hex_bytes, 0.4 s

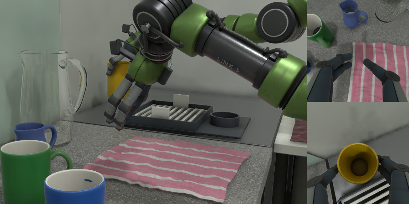R -102 179 1322, -50 77 41, 64 0 77, 67, tips 0 -42 145, 12 43 146, -12 43 146. L -56 196 779, -44 88 16, 38 2 93, 26, tips 0 22 146, 12 -21 146, -12 -21 146. Base. Camera 323, 1 21 98, 100 -3 0

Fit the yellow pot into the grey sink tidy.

8358067C3800800800956800800800800800800800800800800800800800800800CAA800800800800800800800800800800800800
